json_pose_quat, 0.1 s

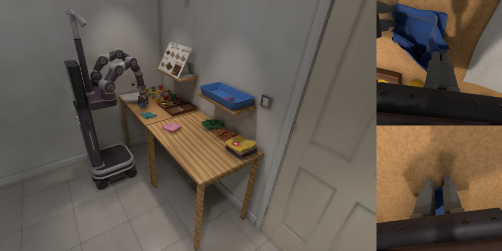R 414 -71 14, 1 3 -100, -100 1 -1, 18. L 454 59 90, -1 -14 -99, 1 99 -14, 2. Base. Camera -320 -1964 951, 49 71 -50, 83 -56 2
{"right": {"position": [0.414, -0.071, 0.014], "rotation": [0.012, -0.703, 0.711, 0.008], "gripper": 0.018}, "left": {"position": [0.454, 0.059, 0.090], "rotation": [0.006, -0.008, -0.998, 0.068], "gripper": 0.002}, "base": [0.000, 0.000, 0.000]}

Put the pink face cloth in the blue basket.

{"right": {"position": [0.411, -0.070, 0.011], "rotation": [0.011, -0.703, 0.711, 0.008], "gripper": 0.015}, "left": {"position": [0.454, 0.059, 0.091]}}
